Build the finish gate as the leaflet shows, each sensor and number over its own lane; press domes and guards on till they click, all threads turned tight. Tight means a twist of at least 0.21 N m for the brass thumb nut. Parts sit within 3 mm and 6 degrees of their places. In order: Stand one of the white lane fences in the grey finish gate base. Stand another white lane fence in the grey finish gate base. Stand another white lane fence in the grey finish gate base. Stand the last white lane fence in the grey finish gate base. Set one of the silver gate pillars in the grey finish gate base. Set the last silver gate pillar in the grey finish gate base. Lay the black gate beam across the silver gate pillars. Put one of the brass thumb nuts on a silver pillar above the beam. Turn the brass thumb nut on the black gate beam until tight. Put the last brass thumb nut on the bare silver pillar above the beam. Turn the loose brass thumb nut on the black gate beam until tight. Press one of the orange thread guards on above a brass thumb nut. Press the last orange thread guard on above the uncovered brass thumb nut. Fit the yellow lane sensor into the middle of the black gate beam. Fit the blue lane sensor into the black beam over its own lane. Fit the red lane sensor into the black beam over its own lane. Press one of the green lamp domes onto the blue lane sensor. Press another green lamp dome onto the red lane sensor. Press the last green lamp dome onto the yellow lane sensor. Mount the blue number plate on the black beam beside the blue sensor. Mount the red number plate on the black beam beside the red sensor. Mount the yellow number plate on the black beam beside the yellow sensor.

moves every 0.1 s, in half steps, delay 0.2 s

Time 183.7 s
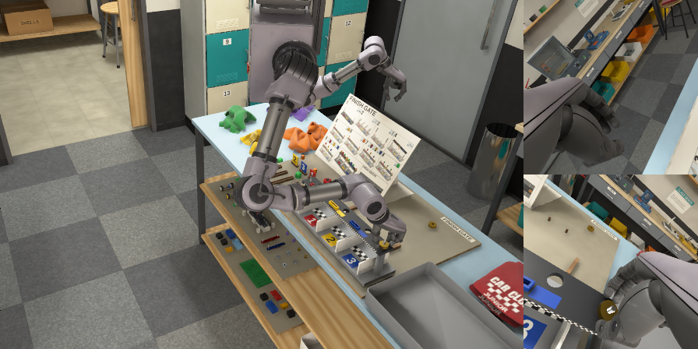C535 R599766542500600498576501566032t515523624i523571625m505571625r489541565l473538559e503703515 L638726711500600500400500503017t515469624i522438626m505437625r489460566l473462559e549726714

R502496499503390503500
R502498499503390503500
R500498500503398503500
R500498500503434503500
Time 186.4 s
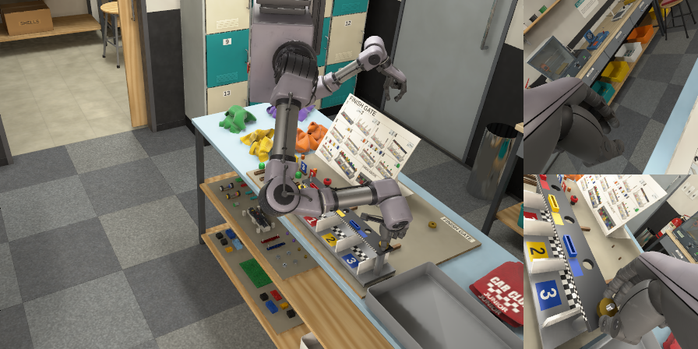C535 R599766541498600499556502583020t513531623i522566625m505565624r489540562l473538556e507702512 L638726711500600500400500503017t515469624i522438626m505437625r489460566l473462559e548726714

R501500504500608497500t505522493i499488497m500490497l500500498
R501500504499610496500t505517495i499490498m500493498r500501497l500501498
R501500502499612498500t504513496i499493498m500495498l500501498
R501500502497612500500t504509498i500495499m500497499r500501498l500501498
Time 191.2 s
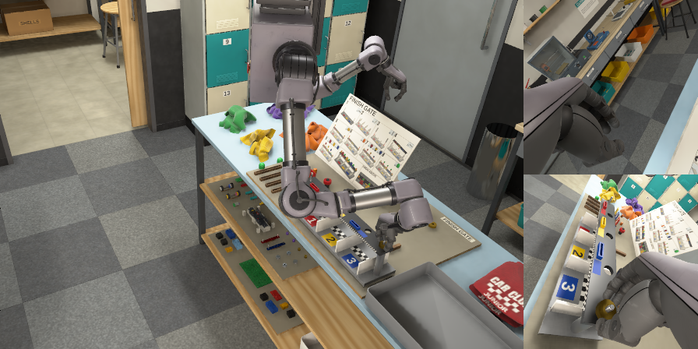C535 R599766541499600499509501600025t514526624i522566625m505566625r489540566l473538559e520709517 L638726712500600500400500503017t515469624i522438626m505437625r489460566l473462559e548726714

R501500502500610497500t505536484i499482493m500482491r500500497
R501498502499610496500i499482493m500481491r500500497l500500497
R503498503499608496500t503532486i498481493m500480491r500500497
R504498502499610496500t503530488i499483495m500482493r500500497l500500498
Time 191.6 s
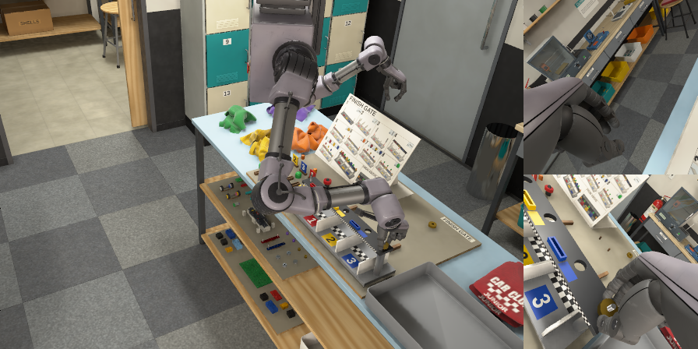C535 R599767542498600499578502563019t515530623i522564624m505565625r489540563l473538557e503703515 L638726712500600500400500503017t515469624i522438626m505437625r489460566l473462559e548726714

R503498500499608498500t502526490i499486496m500485494r500500497l500500498
R502498499499608498500t502521493i499489497m500488496r500500497l500500498
R502498499496612498500t501514496i499492498m500491497r500501497l500501498
R502498499497610500500t501510497i500495498m500493497r500501497l500501498
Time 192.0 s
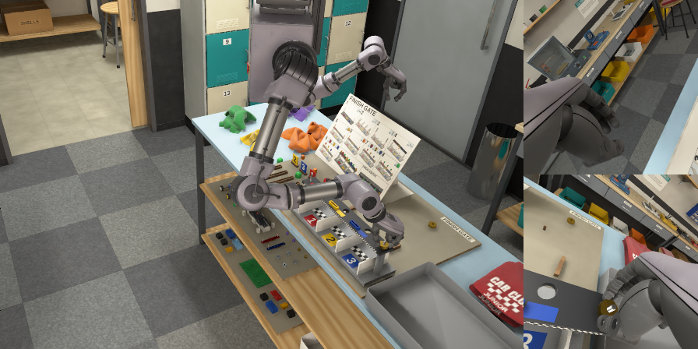C535 R599766542499600501600501497020t515530624i522564625m505565625r489540560l473538555e494720543 L638726712500600500400500503017t515469624i522438626m505437625r489460566l473462559e548726714

R502498499498608501500t500506499i500496499m500495498l500501498
R500498497497608503500t501504499i500497499m500496498r500501499l500501498
R500498500497608503500t500506499m500494498r500502499
R500500500497610503500t500508498i500495499l500501499
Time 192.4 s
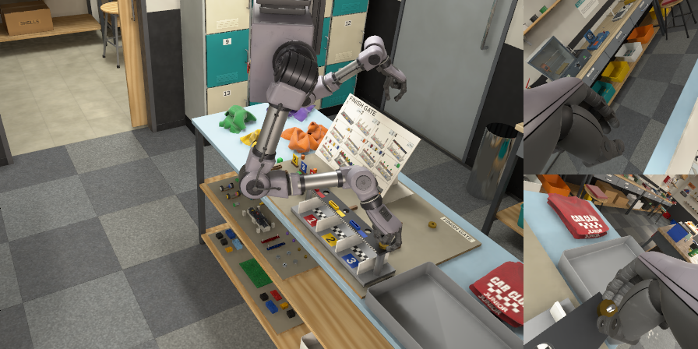C535 R600766542500600501567501426022t515528624i522565625m505566626r488541557l473539552e505730575 L638726712500600500400500503017t515469624i522438626m505437625r489460566l473462559e548726714

R499500498498608501500t500511497i500493498m500492497
R499498498498600501500
R497498500497562503500m500492497
R498498501498524501500
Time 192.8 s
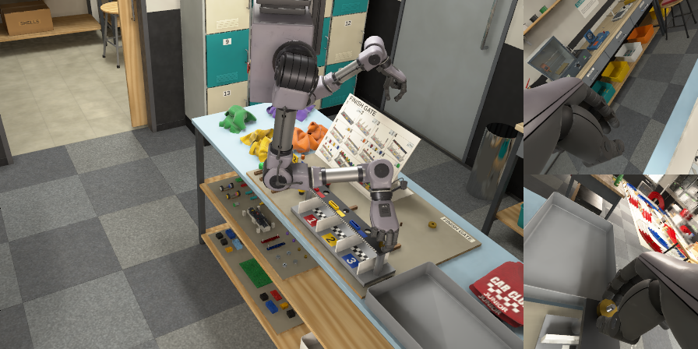C535 R600766541501600500492501400022t515528624i522564625m505566625r488543556l472540551e525732583 L638726712500600500400500503017t515469624i522438626m505437625r489460566l473462559e548726714

Rt500509498i500495499m500493497
Rt500510498m500492497
Rt500508498i500495499m500494498
Rt500503499i500498499m500498499
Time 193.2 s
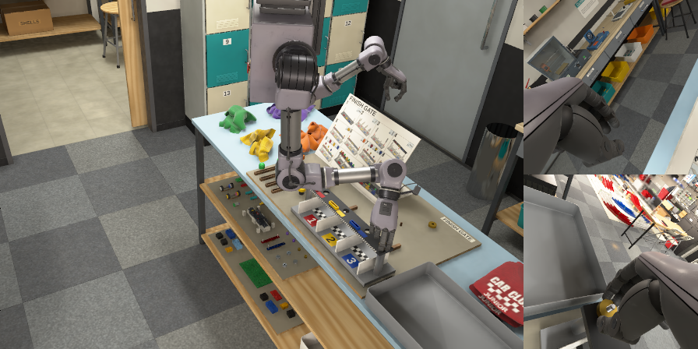C535 R600766541500600499473500404022t515528624i522565626m505566626r488543556l472540551e528732583 L638726712500600500400500503017t515469624i522438626m505437625r489460566l473462559e548726714

R497498500501490502500t500499500i500500499m500501500
R498500501501454502500i500501500
R498502501501414502500t500499500m500501500
R498502501500394500500i500501500
R498500501500388500500t500497500i500502500m500503500
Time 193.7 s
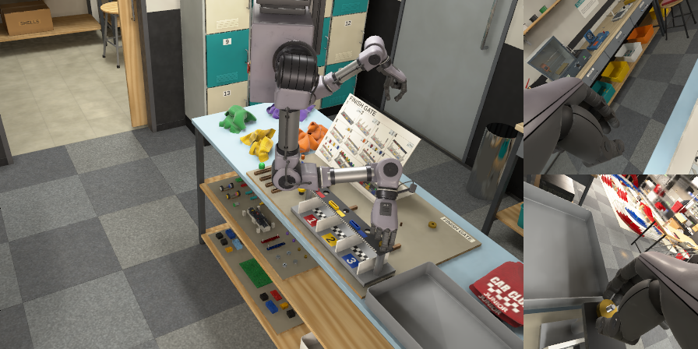C535 R600766541499600500504500400026t515527624i522567626m505567626r488543556l472540551e520732583 L638726712500600500400500503017t515469624i522438626m505437625r489460566l473462559e548726714

R498498501502386499500t500496500i500503500m500503500
R500498500502386499500t500498500i500503500
R500498500500386497500t500499500m500502500r500498504l500499503
R500498503500386497500r500497506l501498505
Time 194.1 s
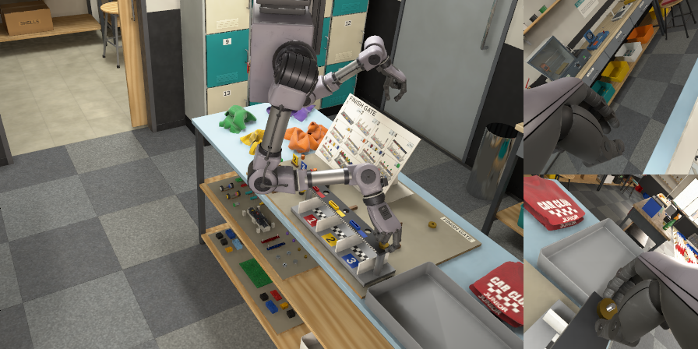C535 R599767541498600499581501441032t515524624i523570626m505570626r488543556l472540551e502729569 L638726712500600500400500503017t515469624i522438626m505437625r489460566l473462559e548726714

R498498501503386497500r500497507l501498506
R498496501504388499500r500499506l500499505
R498496501503390500500
R500498503503390500500l500500502
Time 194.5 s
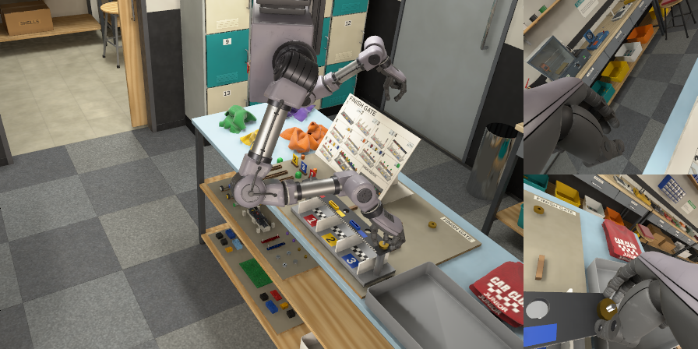C535 R599767541499600498598501520033t515523624i523571625m505571626r489540564l473538558e494715534 L638726711500600500400500503017t515469624i522438626m505437625r489460566l473462559e549726714

R500498500504390499500r500500501
R500496500504390499500
R500496500504392502500
R501496502504390502500
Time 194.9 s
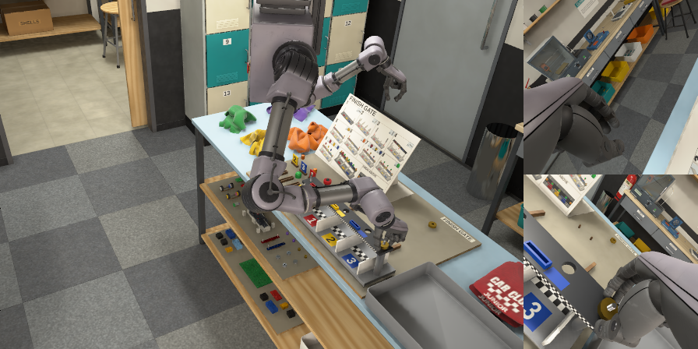C535 R599767541499600498562502579033t515523624i523571625m505571626r489540566l473538559e507702513 L638726711500600500400500503017t515469624i522438626m505437625r489460566l473462559e549726714

R503496503503388500500
R503498503503394500500
R501498504504432502500
hold
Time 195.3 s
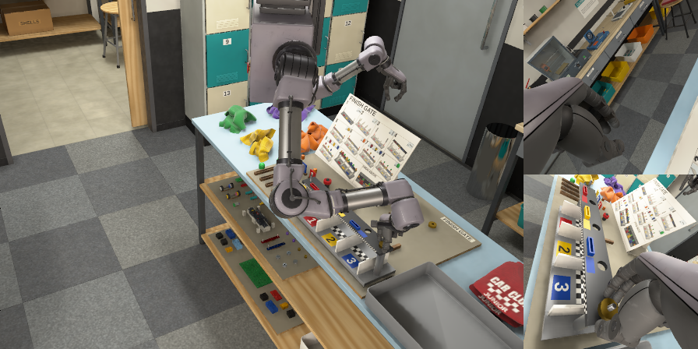C535 R599767541500600499482501598033t515523624i523571625m505571626r489540566l473538559e525713521 L638726712500600500400500503017t515469624i522438626m505437625r489460566l473462559e548726714

R500498500500494500500
R501500502500498500500
hold
R500500500t500501500i500498500m500497499
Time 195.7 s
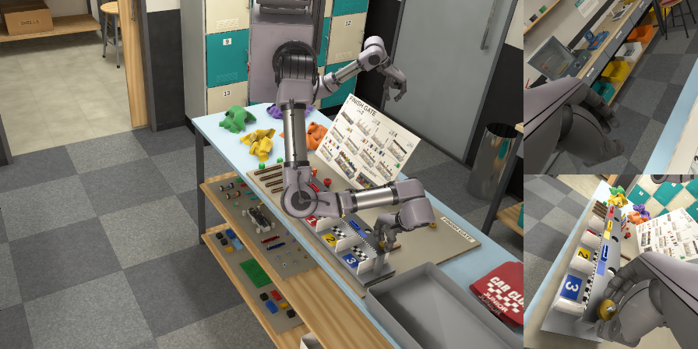C535 R599766541500600500477500597033t515523624i523571625m505571626r489540566l473538559e528715524 L638726712500600500400500503017t515469624i522438626m505437625r489460566l473462559e548726714

R500500500500502500500t500505500i499495500m500494499
Ri499495500
R500500500500502500500t500504500i500496500m500496500
R500500500500510500500t500507498i500497499m500498499
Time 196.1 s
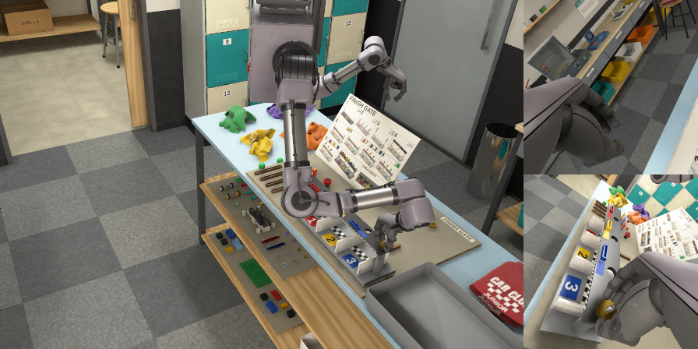C535 R599766541500600500478500597025t515526624i522566626m505566625r489540566l473538559e528715524 L638726712500600500400500503017t515469624i522438626m505437625r489460566l473462559e548726714

R500500500500544500500t502521493i499490496m500491496r500501498l500500498
R500500500499582498500t504533486i499484494m500486493r500500497
R498500501499602498500t504531488m500488495r500500497l500500497
R500498503500610497500t505531488i499483495m500486495r500500497
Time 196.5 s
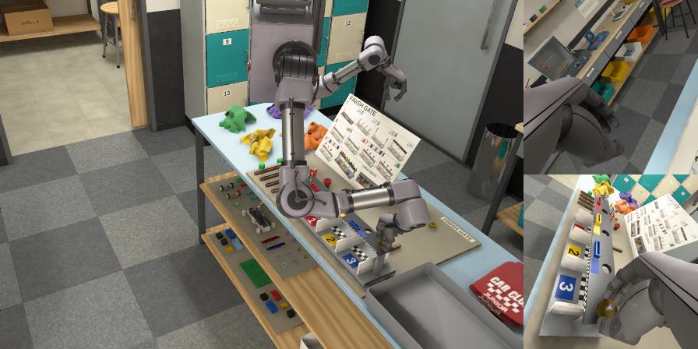C535 R599767541499600499509501600021t514529623i522565625m505564624r489540564l473538558e521710518 L638726712500600500400500503017t515469624i522438626m505437625r489460566l473462559e548726714

R500498503500610497500t506530488m500487495r500500497l500500498
R500498503502608496500t505527490i499485496m500488496r500500497l500500498
R501500504502608496500t505522492i499488496m500491496r500501497l500500498
R501500504500608497500t504518494i499490497m500493497r500501497l500501498
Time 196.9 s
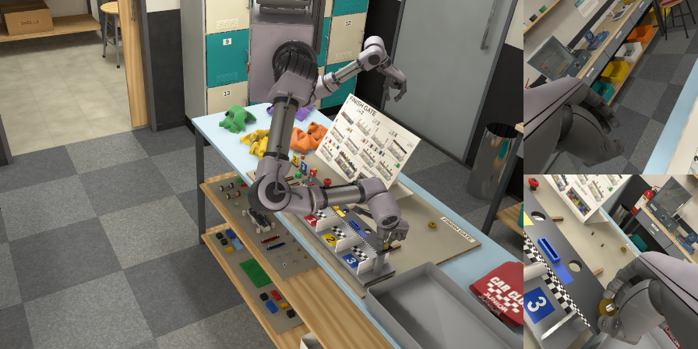C535 R599767541499600500584501555021t514529624i522565625m505564624r489540560l473538555e503703515 L638726711500600500400500503017t515469624i522438626m505437625r489460566l473462559e548726714

R501498504499610498500t504514496i499492498m500495498l500501498
R503498503497610500500t503512497i499493498m500496499r500501498l500501498
R501498502497610500500t503511497m500496499l500501498
R501500502497612500500t503510497i499494498r500501499
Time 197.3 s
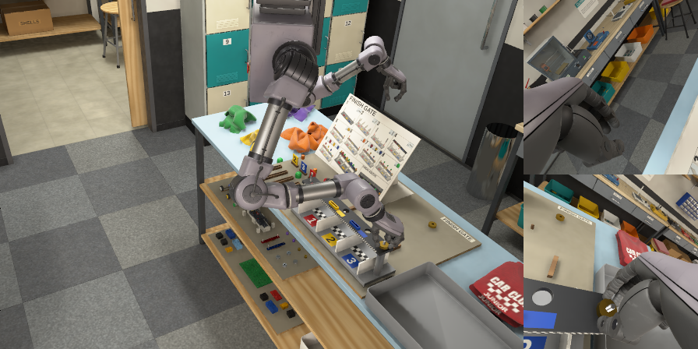C535 R599767541499600501599501488022t515528624i522565625m505565624r488541557l473539552e494720543 L638726711500600500400500503017t515469624i522438626m505437625r489460566l473462559e548726714

R501500502497610500500t503512497i499493498r500501499l500501499
R501498502497610500500t503515496i499491498m500494498
R501498502497610500500t503520494i499489497m500492497
R503498500498610501500i499488497
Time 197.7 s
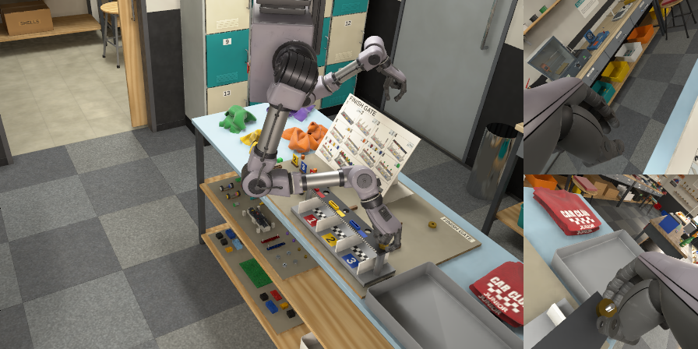C535 R599767541500600501559501419022t515528624i522566625m505565625r488543556l472540551e505730575 L638726712500600500400500503017t515469624i522438626m505437625r489460566l473462559e548726714

R503498500498610501500t503519494
R503498500497602503500t503518495i499489497m500493497
R503498500497564503500t503516495i499490497
R502496499498524501500t503515496i499491497m500494498
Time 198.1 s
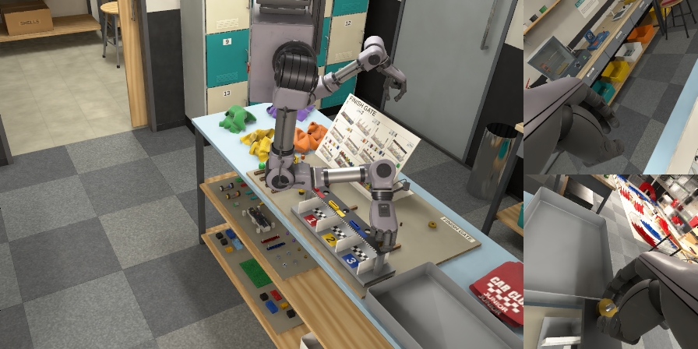C535 R599767541501600500484500401021t515529624i522565626m505564625r488543556l472540551e524732583 L638726712500600500400500503017t515469624i522438626m505437625r489460566l473462559e548726714

R500498500t504513496m500495498
Ri499492497
Rt503513497i499492498
Rt503515496i499491498m500494498
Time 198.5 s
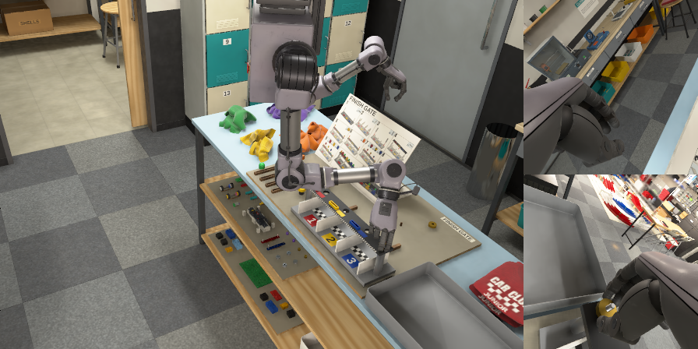C535 R599767541500600499474499403022t515529624i522566625m505565625r488543556l472540551e527732583 L638726712500600500400500503017t515469624i522438626m505437625r489460566l473462559e548726714

R503496500t503518495i499489497m500493497
hold
Rt503516495
Rt503515496i499490497m500494498
Rt502513496
Ri499491497m500495498
Rt501506499i500495499m500497499
Rt501500500i500500501m500499500
R503498500500476500500t500499500i500501500m500501500
R503498500501434502500
R501500502501404502500t500500499i500501499m500501499
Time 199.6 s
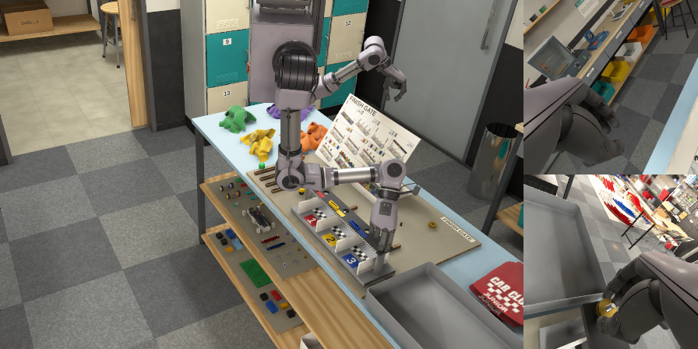C535 R600766541500600499481499402025t515527624i522567626m505566625r488543556l472540551e526732583 L638726712500600500400500503017t515469624i522438626m505437625r489460566l473462559e548726714

R498500501502394499500t500499500i500501500
R498500501502392499500t500496500i500504500m500503499
R497500500502392499500m500503500
R498500501502390499500m500502500
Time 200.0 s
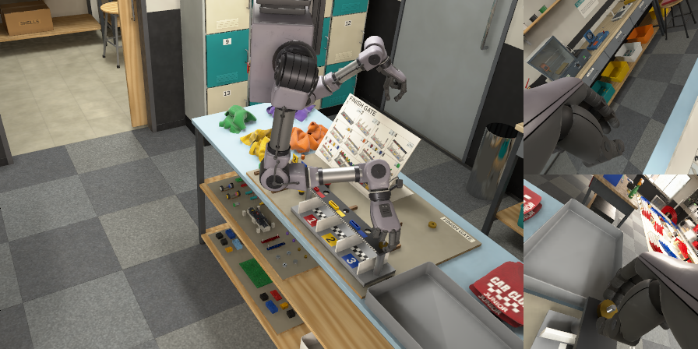C535 R600766542499600500544500410027t515526624i522568626m505567625r488543556l472540551e508731577 L638726712500600500400500503017t515469624i522438626m505437625r489460566l473462559e549726714

R497500500502390499500r500499503l500499502
R497500500502390499500r500499505l501498505
R497500500503390500500m500501501r500499505l501498506
R498502501503390500500r500499505l500499505
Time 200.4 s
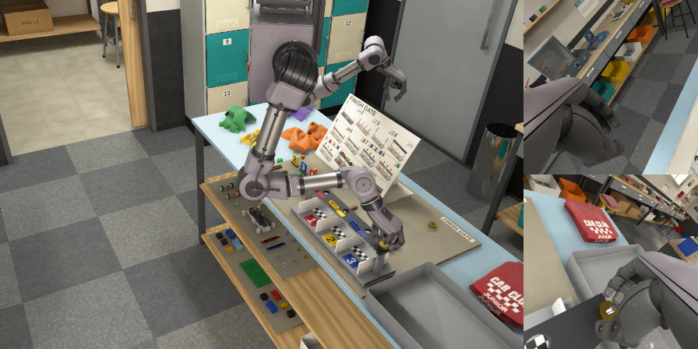C535 R600766542499600499595500470033t515523624i523571625m505570625r488542557l472539552e495723549 L638726712500600500400500503017t515469624i522438626m505437625r489460566l473462559e549726714

R497500500503390500500r500499505l500500503
R496500498504394502500r500499504l500500502
R497500497503394503500
R500500497503392503500l500500501
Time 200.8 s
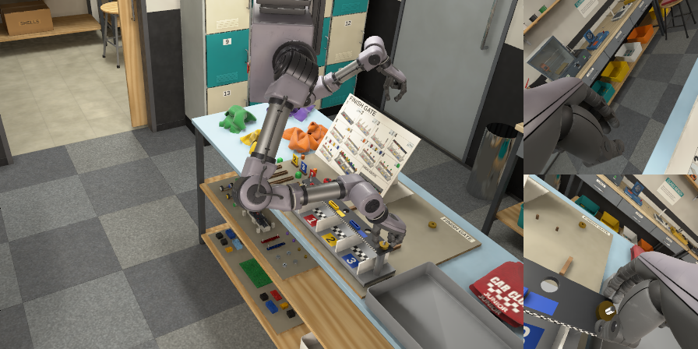C535 R599766542500600498587501549033t515523624i523571625m505571626r489541564l473538558e501705517 L638726712500600500400500503017t515469624i522438626m505437625r489460566l473462559e549726714

R499500498503392503500r500500501
R499498498503392503500
R500498500503388503500i500499500
R500498500503414503500
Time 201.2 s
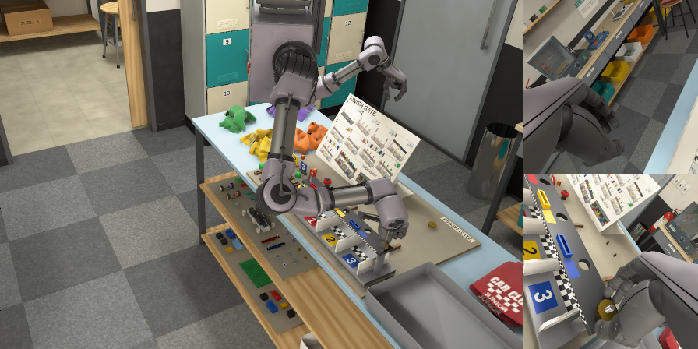C535 R599767541501600498526501597033t515523624i523571625m505571626r489540566l473538559e518708516 L638726711500600500400500503017t515469624i522438626m505437625r489460566l473462559e549726714

R500498500501456504500
hold
hold
hold
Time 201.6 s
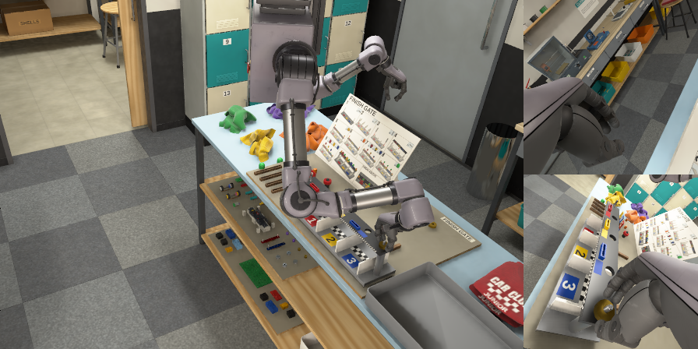C535 R599766541501600500477500597033t515523624i523571625m505571626r489540566l473538559e528715524 L638726712500600500400500503017t515469624i522438626m505437625r489460566l473462559e548726714

hold
hold
R497502500
hold
hold
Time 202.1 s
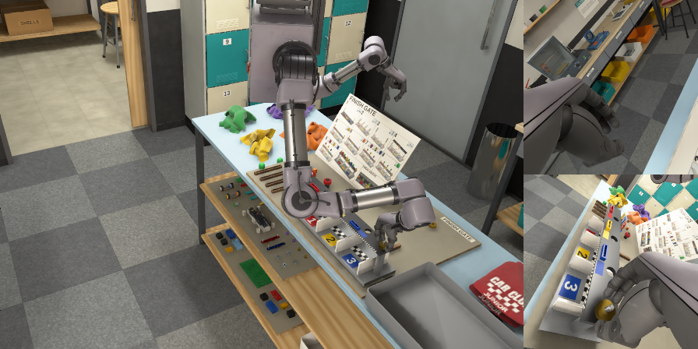C535 R599767541500600500477500597033t515523624i523570625m505571626r489540566l473538559e528715524 L638726712500600500400500503017t515469624i522438626m505437625r489460566l473462559e548726714

hold
Rt500501501i500498500m500498500
R502500499t500504501i499495500m500495500
R502500499500502500500t500505500i499495500m500494500
R500500500500510500500t500503500i500499500m500499500
R498500501500544500500t501511497i500495498m500495498r500500499l500500499
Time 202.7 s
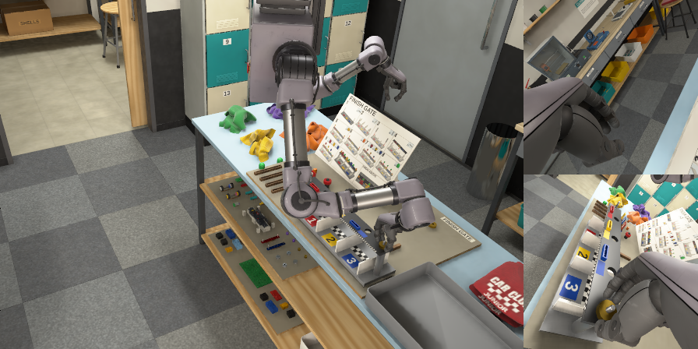C535 R599767541500600500477500597027t515525625i522567626m505568626r489540566l473538559e528715524 L638726712500600500400500503017t515469624i522438626m505437625r489460566l473462559e548726714

R500500500500582500500t502519494i499491497m500492496r500500497l500500497
R497500500500604500500t502516495i499492498m500493497
R498500501500608497500t503517495i499490498m500493498r500500497l500500498
R498500501500608497500t504520494i499488497m500491497r500500497l500500498
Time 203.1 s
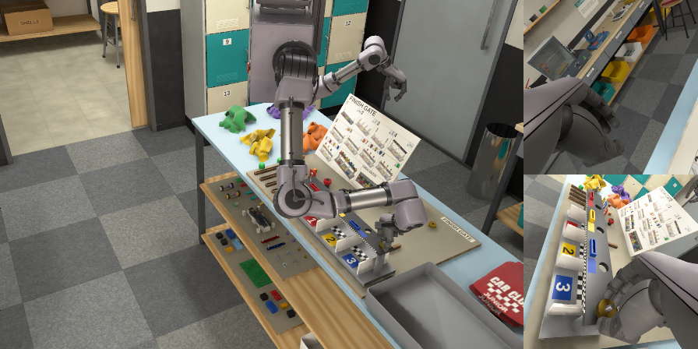C535 R599767541499600499519501598022t514529624i522566625m505565624r489541564l473538557e516706515 L638726712500600500400500503017t515469624i522438626m505437625r489460566l473462559e548726714

R500500503500608497500t504522492i499487496m500490496l500500498
R501500504500610497500t504523492r500500497l500500498
R501498504500608497500t504521493i499488496m500492497l500501498
R501498504499610498500t505519494i499490497m500493497r500501497l500501498
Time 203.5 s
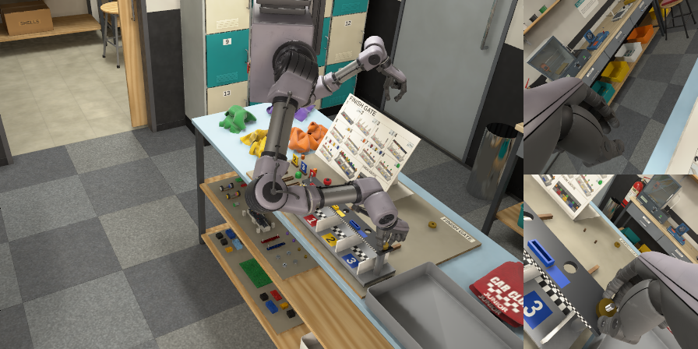C535 R599767541499600500584501555021t513529624i522565625m505564624r489541561l473538555e499706519 L638726711500600500400500503017t515469624i522438626m505437625r489460566l473462559e548726714

R501498502499610498500t505518495m500494498r500501497l500501498
R501498502499610498500t505516496i499492498l500501498
R501498502497610500500t504515496m500495498r500501498
R503498503497610500500t504514496i499492498l500501499
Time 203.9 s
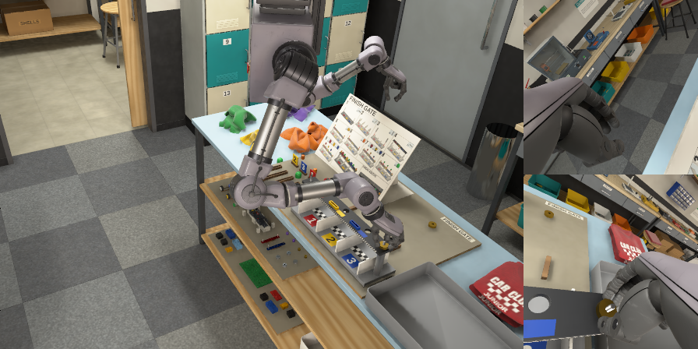C535 R599767541500600501594501467021t514529624i522566625m505564625r488542557l472539552e495724552 L638726712500600500400500503017t515469624i522438626m505437625r489460566l473462559e548726714

R503498503497612500500t503512497i499493498m500496499r500501499
R504498502498610501500t503511497
R504498502498610501500m500496499
R503498500497610503500
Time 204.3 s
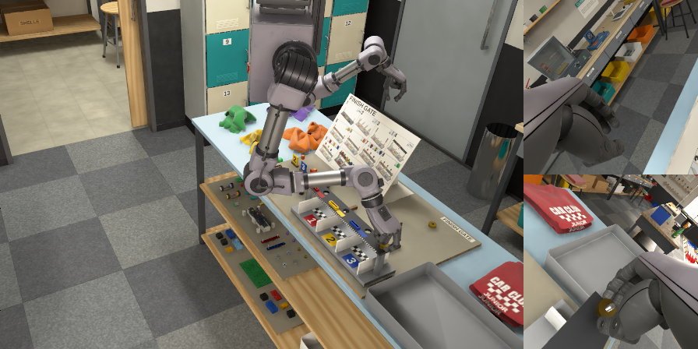C535 R599767541500600501542501409022t514528624i522566625m505565625r488543555l472540551e509731578 L638726712500600500400500503017t515469624i522438626m505437625r489460566l473462559e548726714

R503498500497604503500
R503498500498566501500
R503498500498526501500t504513497i499492498m500495498
hold
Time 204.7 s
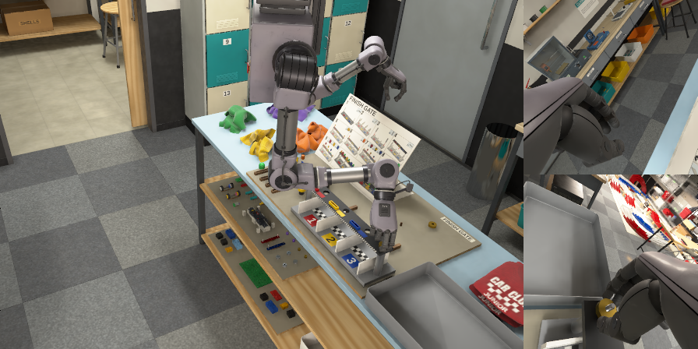C535 R599767541500600500476500403022t514528624i522566625m505565625r488543555l472540551e526732583 L638726712500600500400500503017t515469624i522438626m505437625r489460566l473462559e548726714

hold
Rt503510498i499494499m500497499
R503498500500492500500t501503499i500498499m500499499
R503500500500454500500t500499500i500501500m500501500
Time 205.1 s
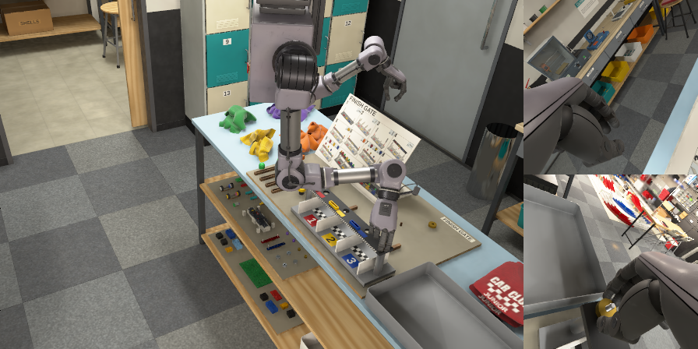C535 R599767541500600500474500403022t515528624i522566625m505564625r488543555l472540551e527732583 L638726712500600500400500503017t515469624i522438626m505437625r489460566l473462559e548726714

R501502502502414499500
R501502502502396499500t500499500i500501500m500501500
R501500502500394500500t500499500i500501500m500501500
R498500501500392500500t500497500i500503500m500503500
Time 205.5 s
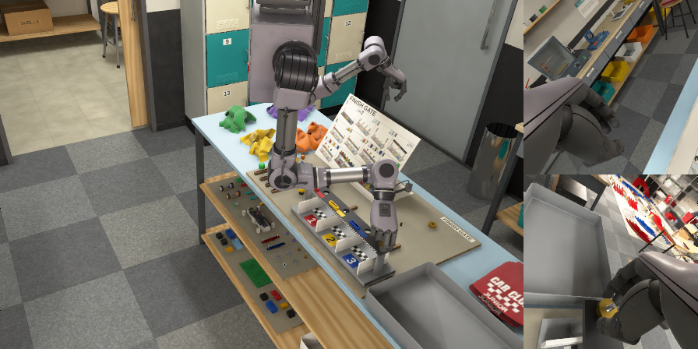C535 R600767541499600500526500403025t514527624i522568625m505566625r488543555l472540551e514732581 L638726712500600500400500503017t515469624i522438626m505437625r489460566l473462559e548726714

R497500500502394499500t500496500m500503500
R497500500502390499500t500496500
R497498500502392499500t500498500r500499503l500499503
R498500501502392499500m500501500r500497506l501498505
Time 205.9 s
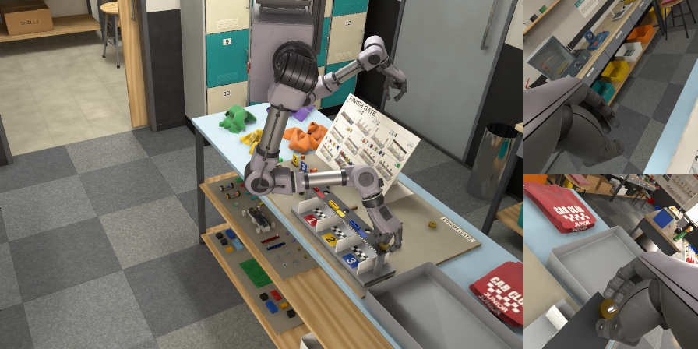C535 R600767542499600499588500452032t514523624i523570625m505570625r488543555l472540551e498727562 L638726712500600500400500503017t515469624i522438626m505437625r489460566l473462559e549726714

R499500498503390500500r500498508l501498506
R499500498504390502500
R497500497504392502500t501501500r500500504l500500503
R497500497501392502500r500500503l500500502
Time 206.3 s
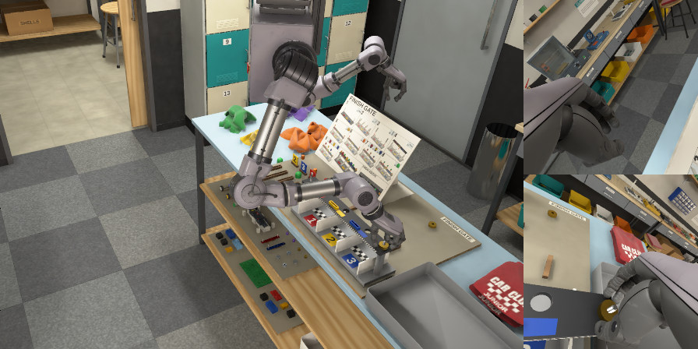C535 R599767542500600499598500521033t514522624i523571625m505570625r489540562l473538557e496711527 L638726712500600500400500503017t515469624i522438626m505437625r489460566l473462559e549726714

R499500496501394502500
R500498497503392503500
R500498497503390503500
R499498498503390503500
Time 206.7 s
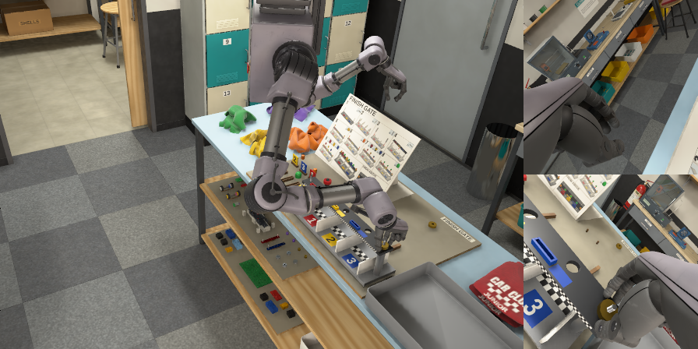C535 R599767541501600498545501589033t515523624i523571625m505571625r489540566l473538559e511704513 L638726711500600500400500503017t515469624i522438626m505437625r489460566l473462559e549726714

R500498500503396503500
R500498500501434504500
hold
R497500497498496504500
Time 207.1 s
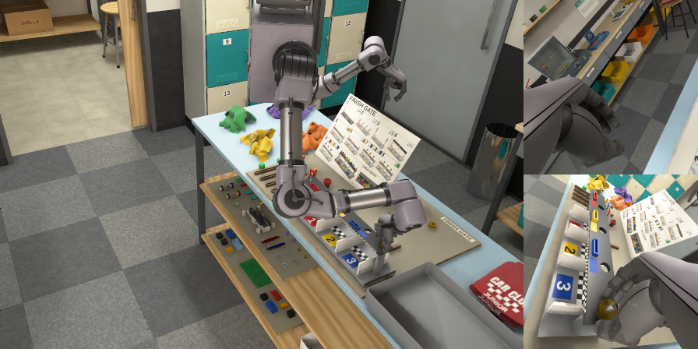C535 R599767542502600500479500598033t515523624i523571625m505571625r489540566l473538559e527714523 L638726712500600500400500503017t515469624i522438626m505437625r489460566l473462559e548726714

R500500500
hold
Rt500502500i500498500m500499500
Rt500505500i499495500m500495500
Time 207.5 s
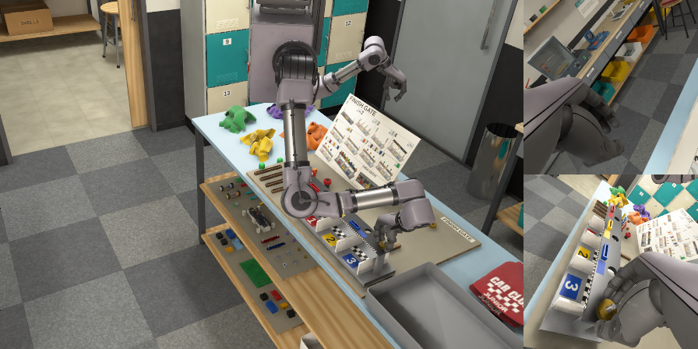C535 R599767541500600500477500597033t515523624i523571625m505571625r489540566l473538559e528715524 L638726712500600500400500503017t515469624i522438626m505437625r489460566l473462559e548726714

R499500498500502500500i499495500
Rt500504500i500495500m500495500
R500500500500510500500t500508498i500496499m500498499
R500500500500544500500t502523492i499489496m500491495r500500497l500500498
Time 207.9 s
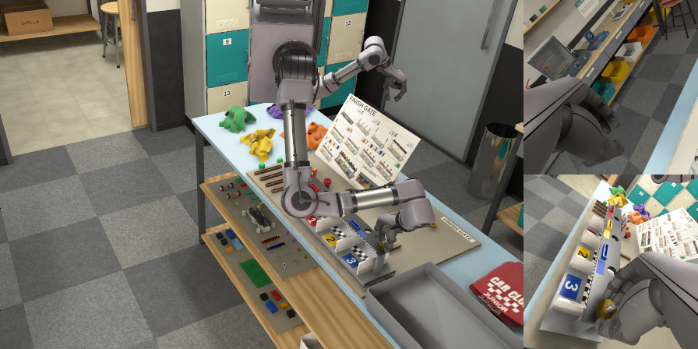C535 R599767541500600500478500597025t515526625i522566626m505567625r489540566l473538559e528715524 L638726712500600500400500503017t515469624i522438626m505437625r489460566l473462559e548726714

R500500500500582500500t504535485i499483494m500485493
R498500501500602500500t505532487i499484494m500488495r500500497l500500497
R500500503502610499500i499482494m500486495r500500497
R500500503500612497500t506529488m500487495l500500498
